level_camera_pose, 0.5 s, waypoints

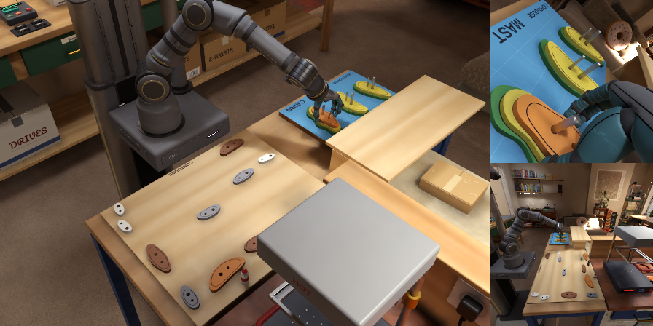R 223 865 1116, 0 100 0, 87 0 49, 46, tips 13 9 105, 18 68 106, 3 68 105. Base. Camera 916, -2 69 73, 100 2 0
R556716529500600500587500549046t500500500i500500500m500500500 B500500500

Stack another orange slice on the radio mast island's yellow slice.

R554702525500600500589500546052t500499500i500503500m500503500
